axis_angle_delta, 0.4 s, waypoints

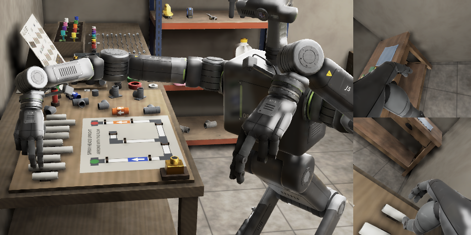R 628 -374 943, 0 0 -100, 64 77 0, 42, tips 16 21 124, 23 78 125, 6 78 124, -10 40 65, -21 39 59. L 544 264 1132, 0 0 -100, -100 0 0, 96, tips 15 12 123, 23 -106 124, 6 -106 125, -10 -40 66, -22 -39 60. Base. Camera 1272 697 1571, -70 -61 -38, -67 75 2

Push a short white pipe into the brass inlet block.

right position: 0.2 -1.1 -2.9; rotation: -0.02 0.00 -1.00 0.4; gripper: 5.5; thumb: 0.0 -0.9 0.1; index: 0.0 0.3 0.0; middle: 0.1 0.4 0.1; ring: 0.0 0.0 0.1; little: 0.1 -0.1 0.1
left position: 0.0 0.0 0.0; rotation: -0.22 -0.98 -0.04 0.1; thumb: 0.0 0.0 0.0; index: -0.1 0.0 0.0; middle: 0.0 0.0 0.0; ring: 0.0 0.0 0.0; little: 0.0 0.0 0.1
base: 0.0 0.0 0.0
